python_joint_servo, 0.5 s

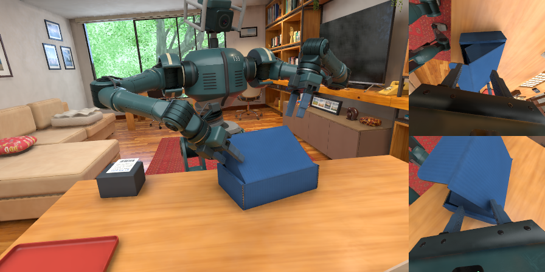R joints 82 48 -94 87 -52 64 -101, 481 -129 121, -14 68 -72, 83 48 29, 59. L joints 73 44 -59 112 -88 91 -38, 434 116 214, 7 -37 -92, 97 -18 15, 64. Torso joints 376. Base. Camera 1052 -361 377, -92 26 -29, 29 95 -7
right.servo_j([1.439, 0.837, -1.634, 1.525, -0.900, 1.110, -1.755])
right.gripper.move(0.059)
left.servo_j([1.277, 0.773, -1.023, 1.951, -1.541, 1.584, -0.656])
left.gripper.move(0.064)
torso.move(0.376)
base.move(0.000, 0.000, 0.000)

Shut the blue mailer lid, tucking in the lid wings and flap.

right.servo_j([1.473, 0.848, -1.666, 1.508, -0.867, 1.119, -1.777])
left.servo_j([1.550, 0.352, -1.334, 1.805, -1.608, 1.737, -0.107])
left.gripper.move(0.068)
torso.move(0.375)
